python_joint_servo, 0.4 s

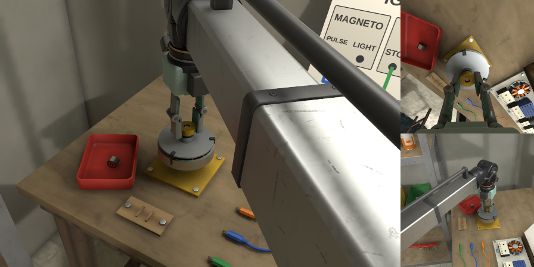R joints 51 91 183 182 0 -91 167, 569 -641 104, 0 0 -100, -62 -79 0, 29. Torso joints 589. Base. Camera 363 -194 481, 29 -72 -62, -91 -41 5
arm.servo_j([0.889, 1.586, 0.183, 0.182, 0.000, -1.587, 2.919])
arm.gripper.move(0.029)
torso.move(0.589)
base.move(0.000, 0.000, 0.000)

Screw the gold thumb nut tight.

arm.servo_j([0.889, 1.586, 0.183, 0.182, -0.001, -1.587, 2.265])
arm.gripper.move(0.042)
